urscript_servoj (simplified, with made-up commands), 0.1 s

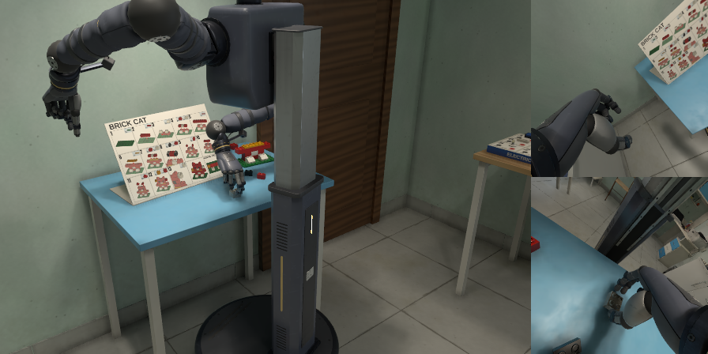R joints 19 32 -74 104 66 -80 -94, 186 -79 30, 0 0 -100, -92 40 0, 37, tips 15 20 124, 23 72 125, 6 74 125, -10 40 66, -21 39 59. L joints 62 129 -77 131 114 -37 -28, 291 449 373, 0 0 -100, -94 34 0, 31, tips 15 -15 124, 15 -78 125, 6 -43 74, -10 -40 66, -21 -40 59. Torso joints 830. Base. Camera -778 1125 722, 52 -76 -39, -82 -57 -1
right: servoj([0.3370, 0.5622, -1.2839, 1.8184, 1.1440, -1.4004, -1.6475])
right: rq_move(155)
right: set_thumb([0.015, 0.020, 0.124])
right: set_index([0.023, 0.072, 0.125])
right: set_middle([0.006, 0.074, 0.125])
right: set_ring([-0.010, 0.040, 0.066])
right: set_little([-0.021, 0.039, 0.059])
left: servoj([1.0781, 2.2518, -1.3487, 2.2872, 1.9948, -0.6410, -0.4857])
left: rq_move(173)
left: set_thumb([0.015, -0.015, 0.124])
left: set_index([0.015, -0.078, 0.125])
left: set_middle([0.006, -0.043, 0.074])
left: set_ring([-0.010, -0.040, 0.066])
left: set_little([-0.021, -0.040, 0.059])
set_torso([0.830])
set_base([0.000, 0.000, 0.0000])

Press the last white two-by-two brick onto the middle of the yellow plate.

right: servoj([0.3317, 0.5543, -1.2880, 1.7890, 1.1383, -1.3851, -1.6674])
right: rq_move(173)
right: set_thumb([0.015, 0.024, 0.124])
right: set_index([0.023, 0.067, 0.125])
right: set_middle([0.006, 0.070, 0.125])
set_base([0.000, 0.000, -0.0001])
